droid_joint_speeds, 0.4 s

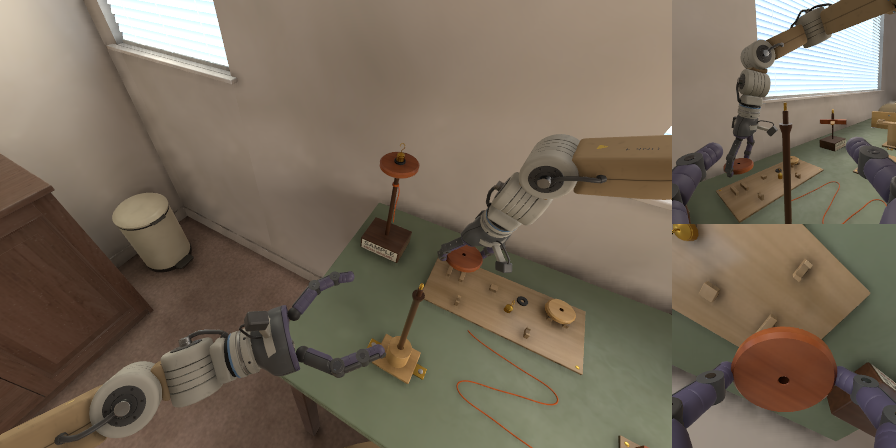R joints 91 49 -118 89 -52 -10 46, 462 -395 96, 26 -3 -96, 13 99 1, 76, tips 0 -47 146, 0 46 146. L joints 32 26 -74 102 -5 19 127, 298 -93 254, 8 -99 14, -100 -8 0, 102, tips 0 60 146, 0 -59 147. Torso joints 523. Base. Head -12 46. Camera 99 -19 654, 68 -14 -72, -21 -98 0

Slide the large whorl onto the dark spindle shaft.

[0.60, 0.10, 0.19, 0.75, -0.67, 0.14, 0.48, 0.51, 0.000, 0.000, 0.000, 0.000, 0.000, 0.000, 0.00, 0.00, 0.00, -0.02, 0.00, 0.01, 0.00, 0.19, 0.000, 0.000, 0.000, 0.000, 0.000, 0.000, 0.004, 0.000, 0.000, 0.000, 0.00, 0.00]
